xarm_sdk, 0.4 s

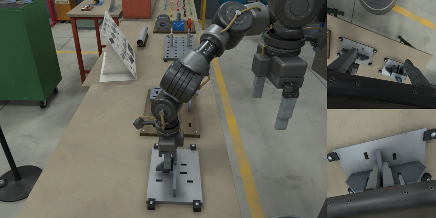R 615 -6 891, 0 0 -100, -13 -99 0, 8. L 422 142 1172, 0 0 -100, 0 100 0, 110. Camera 684 610 1482, -8 -84 -54, -100 9 0
right.set_servo_cartesian([615.0, -6.2, 891.1, 179.8, 0.2, -7.6])
right.set_gripper_position(60)
left.set_servo_cartesian([422.2, 141.8, 1172.0, 180.0, 0.0, -179.9])
left.set_gripper_position(850)

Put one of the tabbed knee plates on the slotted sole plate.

right.set_servo_cartesian([614.6, -6.7, 881.4, 179.8, 0.1, -7.5])
right.set_gripper_position(0)
left.set_servo_cartesian([422.1, 141.7, 1172.1, 180.0, 0.0, -179.9])
